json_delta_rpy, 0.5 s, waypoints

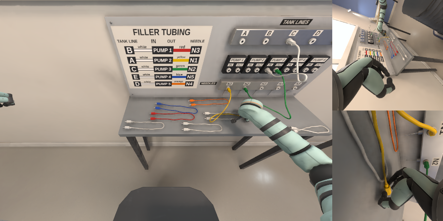R 522 -462 862, -13 -56 -82, 99 -13 -7, 12, tips 14 22 90, 14 57 91, 5 36 63. L 343 442 1156, 45 12 -88, -26 97 0, 0, tips 15 -30 90, 16 -48 92, 6 -37 62. Base. Head 0 43. Camera 132 1 1379, 65 0 -76, 0 -100 0

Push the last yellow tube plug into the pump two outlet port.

{"right": {"position": {"x": 0.0, "y": -0.2, "z": -0.7}, "rotation": {"roll": 0.0, "pitch": 0.1, "yaw": 0.0}, "grip": 0.05, "thumb": {"thumb_x": 0.0, "thumb_y": 5.0, "thumb_z": 0.0}, "index": {"index_x": 0.1, "index_y": -7.0, "index_z": -0.1}, "middle": {"middle_x": 0.3, "middle_y": -0.1, "middle_z": 0.0}}, "left": {"position": {"x": 0.3, "y": -0.3, "z": 0.0}, "thumb": {"thumb_x": -0.2, "thumb_y": -0.3, "thumb_z": -0.8}, "index": {"index_x": 0.0, "index_y": -0.2, "index_z": 0.1}, "middle": {"middle_x": 0.1, "middle_y": 0.2, "middle_z": -0.1}}, "base": {"forward": 0.0, "left": -0.1, "turn_left": 0.0}}
